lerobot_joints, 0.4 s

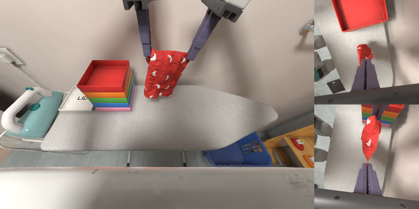R joints 101 32 -70 85 -73 104 147, 480 -114 1149, -1 26 -96, 100 3 -1, 2. L joints 122 12 -99 71 -59 96 -37, 482 32 1161, 0 -4 -100, 99 -10 0, 2. Torso joints 383. Base. Head 0 55. Camera 142 0 1342, 57 0 -82, 0 -100 0
{"right_j1.pos": 100.6, "right_j2.pos": 32.5, "right_j3.pos": -70.2, "right_j4.pos": 84.8, "right_j5.pos": -73.1, "right_j6.pos": 103.7, "right_j7.pos": 147.3, "right_grip.pos": 1, "left_j1.pos": 121.8, "left_j2.pos": 11.9, "left_j3.pos": -99.3, "left_j4.pos": 70.7, "left_j5.pos": -58.6, "left_j6.pos": 96.1, "left_j7.pos": -37.3, "left_grip.pos": 2, "t1.pos": 383.5, "forward.pos": 0.0, "left.pos": 0.0, "turn_left.pos": 0.0, "pan.pos": 0.0, "tilt.pos": 54.9}

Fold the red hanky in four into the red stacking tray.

{"right_j1.pos": 103.5, "right_j2.pos": 30.8, "right_j3.pos": -73.3, "right_j4.pos": 83.3, "right_j5.pos": -73.5, "right_j6.pos": 104.4, "right_j7.pos": 148.4, "right_grip.pos": 0, "left_j1.pos": 121.2, "left_j2.pos": 13.1, "left_j3.pos": -100.2, "left_j4.pos": 71.9, "left_j5.pos": -58.2, "left_j6.pos": 94.0, "left_j7.pos": -31.8, "left_grip.pos": 0, "t1.pos": 384.3, "forward.pos": 0.2, "left.pos": -0.1, "turn_left.pos": 0.0, "pan.pos": 0.0, "tilt.pos": 54.9}
